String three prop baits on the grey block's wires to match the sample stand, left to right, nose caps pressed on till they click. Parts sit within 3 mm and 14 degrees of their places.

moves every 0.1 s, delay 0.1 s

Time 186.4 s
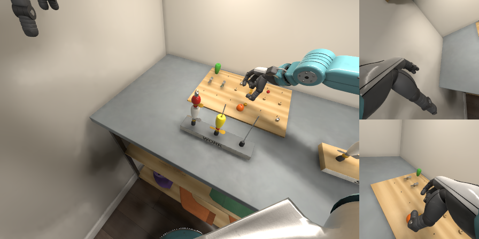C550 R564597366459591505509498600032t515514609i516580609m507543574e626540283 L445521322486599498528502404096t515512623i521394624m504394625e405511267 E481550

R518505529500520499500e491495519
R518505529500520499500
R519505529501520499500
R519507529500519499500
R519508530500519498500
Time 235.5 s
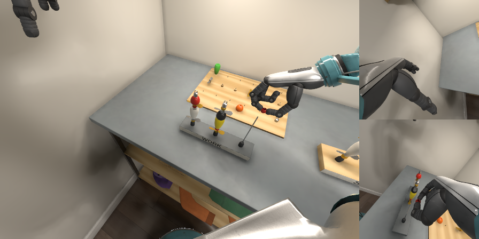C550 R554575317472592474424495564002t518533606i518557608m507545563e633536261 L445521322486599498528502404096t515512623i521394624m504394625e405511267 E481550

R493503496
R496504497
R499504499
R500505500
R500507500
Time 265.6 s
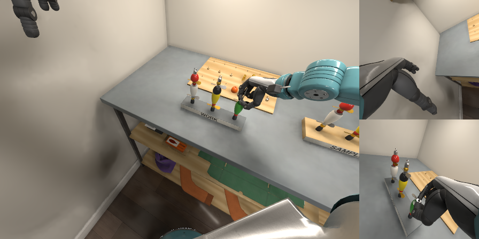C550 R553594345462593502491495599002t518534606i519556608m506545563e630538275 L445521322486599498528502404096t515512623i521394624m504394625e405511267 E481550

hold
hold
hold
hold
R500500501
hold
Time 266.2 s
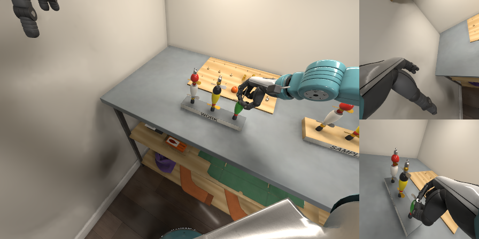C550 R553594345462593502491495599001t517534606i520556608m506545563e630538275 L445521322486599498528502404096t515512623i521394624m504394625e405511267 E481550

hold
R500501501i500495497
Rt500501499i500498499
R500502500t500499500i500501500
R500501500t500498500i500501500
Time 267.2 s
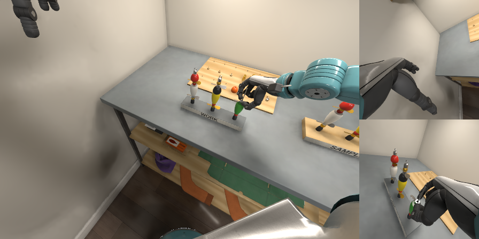C550 R554593346462593502491495599008t517529607i520561608m506545563e630538274 L445521322486599498528502404096t515512623i521394624m504394625e405511267 E481550

R527481510500501500500i498508500m500500506e504499486
R527477516500505500500m500500505
R523475521500510500500i499501500m500499504
R516478522500515500500
R510482521500518500500m500500502
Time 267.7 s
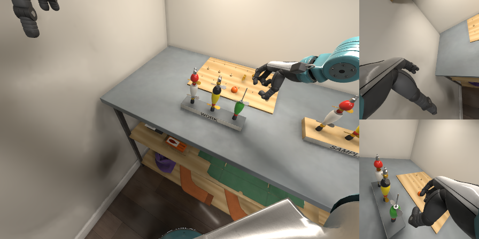C550 R566582352462593504498495600022t516521606i517573608m506544573e631537269 L445521322486599498528502404096t515512623i521394624m504394625e405511267 E481550

R508483521500519500500
R508482522500518500500
R507484521500513500500
R506486517500507500500
R504491510
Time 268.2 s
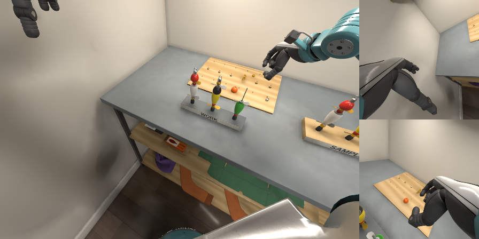C550 R571573364465592515528495596022t516521606i517573608m506544574e629537277 L445521322486599498528502404096t515512623i521394624m504394625e405511267 E481550

R502497504500501499500
hold
hold
hold
B504498500
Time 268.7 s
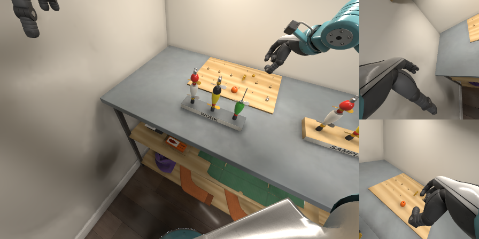C550 R572571367466593516531495595022t516521606i517573608m506544574e628537280 L445521322486599498528502404096t515512623i521394624m504394625e405511267 E481550

B516494500
B530489500
B542484500
B548482500
B546483500
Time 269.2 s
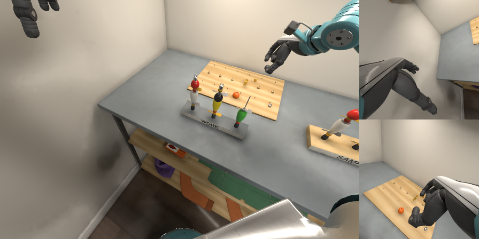C550 R572571367466593516531495595022t516521606i517573608m506544574e628537280 L445521322486599499528502404096t515512623i521394624m504394625e405511267 E481550

B537486500
B524491500
hold
hold
hold
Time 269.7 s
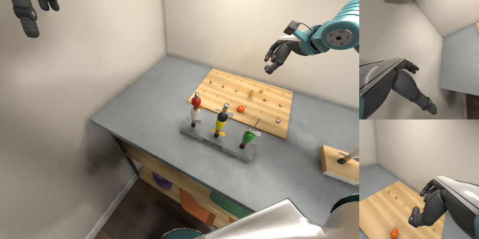C550 R572571366466593515531495595022t516521606i517573608m506544574e628537279 L445521322486599498528502404096t515512623i521394624m504394625e405511266 E481550

hold
hold
hold
hold
R504503504
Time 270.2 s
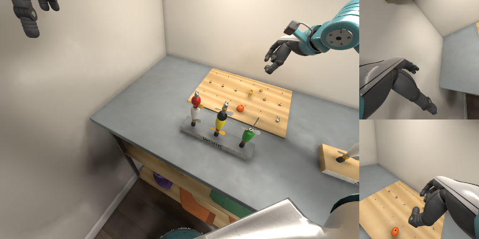C550 R572571367466593516531495595022t516521606i517573608m506544574e628537279 L445521322486599498528502404096t515512623i521394624m504394625e405511267 E481550

R508509509500501500500
R511517512500504500500
R512524513500508500500
R513532515500512500500
R515538516500514500500
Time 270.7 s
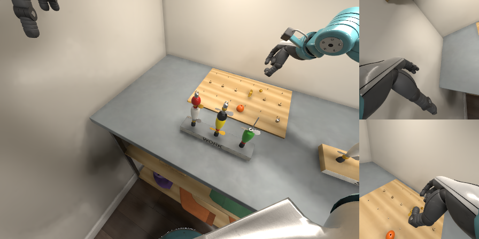C550 R576577371467593517536495593022t516521606i517573608m506544574e627538281 L445521322486599498528502404096t515512623i521394624m504394625e405511267 E481550

R515541517501516500500
R516541517501516500500
R516540517501515500500
R516538517500512500500
R514532515500507500500
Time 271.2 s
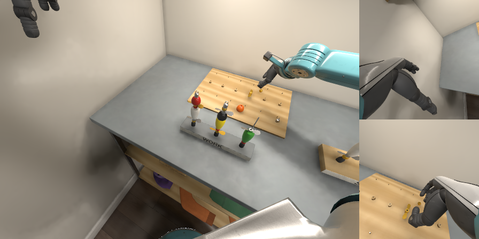C550 R584598380472593526560495580022t516521606i517573608m506544574e624543288 L445521322486599498528502404096t515512623i521394624m504394625e405511267 E481550

R512526512500503499500
R509518508
R506512506
R504507504
R502503502
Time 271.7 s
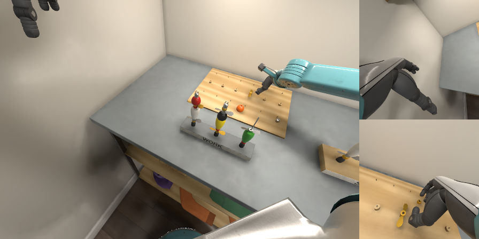C550 R590611386475593528565495576022t516521606i517573608m506544574e620547292 L445521322486599498528502404096t515512623i521394624m504394625e405511267 E481550

R501501501
hold
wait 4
R500500499
hold
R501500499
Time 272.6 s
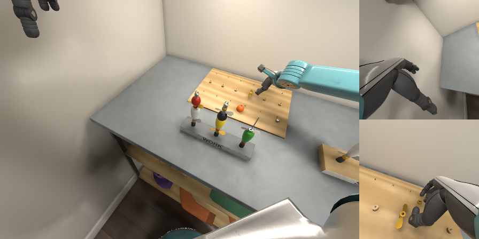C550 R590612387475593528565495576022t516521606i517573608m506544574e620547293 L445521322486599498528502404096t515512623i521394624m504394625e405511267 E481550

hold
hold
hold
R506506505t501505500i501495500
R512512509
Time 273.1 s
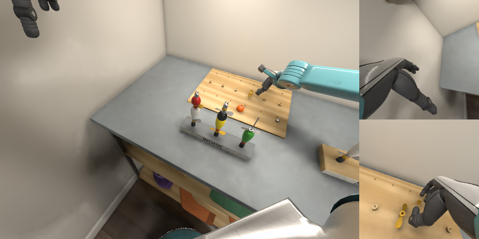C550 R591612387475593528565495576021t516521606i517572608m506544574e620547292 L445521322486599498528502404096t515512623i521394624m504394625e405511267 E481550

R512516509i500495500
R508515506i500495500
R504511503t500501500i500495500
R502507501t500502500i501495500
R500503500t500503500i501495500
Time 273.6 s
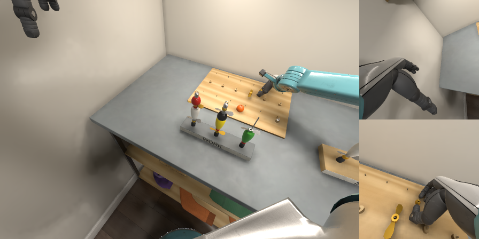C550 R595619390475593528565495576012t517527606i518564608m506544574e618550294 L445521322486599498528502404096t515512623i521394624m504394625e405511267 E481550

Rt500504501i500495500
Rt500504501i500495500
Rt500504500i500495500
R501498501t500505500i501495500
R500494501i500497500
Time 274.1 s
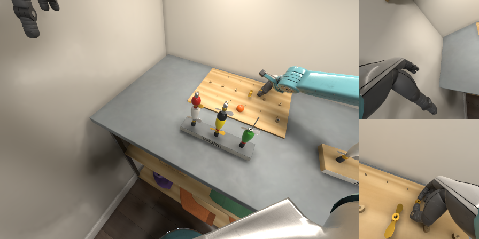C550 R595619390475593528565495576005t518530607i518557608m506544574e618550295 L445521322486599498528502404096t515512623i521394624m504394625e405511267 E481550

R499486500t500501499i500498498m500500499
R498480497t501502498i501497497m500500497
R496473494t501501498i501498498
R492467491500499500500t500503499i500496499m500500497
R487462485500496500500i500496499m500500497
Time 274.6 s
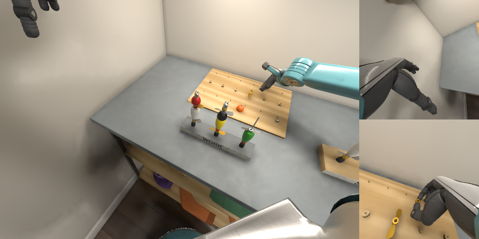C550 R594609388475593528565495576003t518532606i519556608m507544572e620547292 L445521322486599498528502404096t515512623i521394624m504394625e405511267 E481550

R483460481500493501500m500500497
R482461478500491501500m500500497
R481461478500490500500t500503498i501495497m500500497
R480461478500490500500i501494497m500500497
R480462478499490500500t500504498m500500497
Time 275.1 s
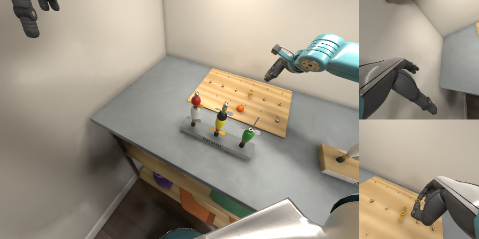C550 R585588378471592525554494584002t518533607i518556609m507544567e626541284 L445521322486599498528502404096t515512623i521394624m504394625e405511267 E481550

R482465480499491500500t500504497i501493496
R485469482500493500500t500505497m500501498
R487474485500496501500t500504497m500501498
R490480488t500502498i501495497
R494488494t500501499i501496498m500500501
